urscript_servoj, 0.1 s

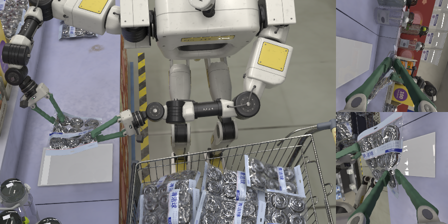R joints 105 112 -76 102 -65 42 88, 368 -614 215, 26 54 -80, 8 -84 -54, 14. L joints 91 -20 -86 74 -4 -23 -40, 476 -462 220, 25 -95 -21, 3 -21 98, 12. Torso joints 202. Camera 1904 -237 1664, -73 3 -68, 6 100 -2
servoj([1.8269, 1.9572, -1.3215, 1.7761, -1.1287, 0.7367, 1.5302]) # right
rq_move(226) # right
servoj([1.5957, -0.3490, -1.5093, 1.2953, -0.0613, -0.4037, -0.7013]) # left
rq_move(229) # left
set_torso([0.202])

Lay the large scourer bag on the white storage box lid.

servoj([1.7493, 1.9922, -1.2814, 1.8006, -1.0527, 0.7667, 1.5553]) # right
rq_move(229) # right
servoj([1.6082, -0.3499, -1.5075, 1.3146, -0.0598, -0.4226, -0.7084]) # left
rq_move(230) # left
set_torso([0.181])
